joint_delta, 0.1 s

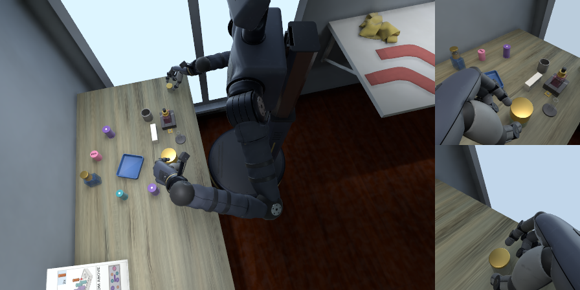R joints -19 21 -22 131 -25 -63 101, 427 -173 44, 53 43 -74, 63 -77 1, 29, tips 15 16 125, 15 78 125, 6 44 75, -10 40 66, -21 39 60. L joints -28 47 49 127 103 -84 12, 325 330 234, -14 -61 -78, -97 22 0, 15, tips 15 -26 124, 15 -68 126, 6 -44 74, -10 -40 66, -21 -39 59. Torso joints 717. Base. Camera 120 673 1107, 5 -43 -90, -100 -4 -3

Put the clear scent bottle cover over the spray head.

R507492495483493508503493t500505500i500495500m500499500r500500501l500500500 L500501501500501499501501t500500500i500500500m500500500l500500500 B500500500
